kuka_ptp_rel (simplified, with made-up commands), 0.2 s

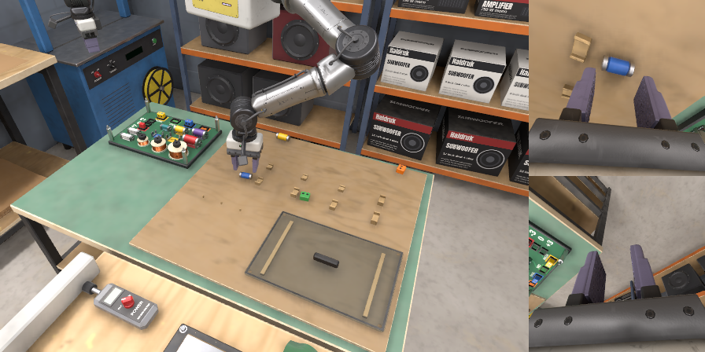R joints 75 79 -87 131 -100 83 -106, 360 -360 228, 0 0 -100, -38 -93 -1, 32. L joints 56 68 -91 112 64 -65 76, 389 365 53, 0 0 -100, 44 -90 0, 47. Torso joints 511. Base. Camera 1029 918 744, -60 -46 -66, -60 80 0

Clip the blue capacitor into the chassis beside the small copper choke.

R: PTP_REL {A1 0.02, A2 0.00, A3 0.02, A4 -0.04, A5 0.02, A6 0.02, A7 -0.05}
L: PTP_REL {A1 0.25, A2 -0.79, A3 -0.19, A4 -1.30, A5 0.29, A6 -0.24, A7 -2.74}
